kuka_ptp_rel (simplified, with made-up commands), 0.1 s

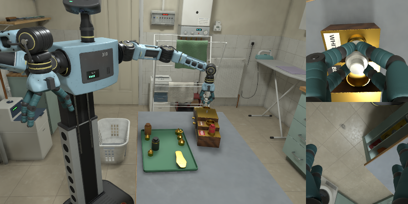R joints 28 112 -8 124 118 -96 -62, 327 -371 393, 0 0 -100, 0 100 0, 112, tips 19 -66 131, 19 66 131, -19 66 131, -19 -66 131. L joints 71 72 -87 50 -84 74 5, 436 630 133, 0 0 -100, 88 47 0, 0, tips 20 6 129, 19 -9 129, -19 -14 130, -19 13 131. Torso joints 829. Base. Camera 936 -655 707, -54 74 -41, 80 60 4

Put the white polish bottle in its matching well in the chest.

L: PTP_REL {A1 -0.30, A2 0.10, A3 -0.06, A4 0.30, A5 0.11, A6 -0.34, A7 0.17}
